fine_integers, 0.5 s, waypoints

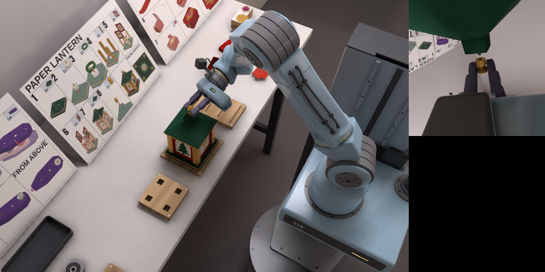R 131 -433 1052, 94 -26 -23, 26 96 -1, 16. Camera 749 -24 1989, -49 -29 -82, -51 86 0
13108,-43314,105176,2361,17917,-1967,1646

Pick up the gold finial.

13274,-43378,104458,2377,17940,-1932,881
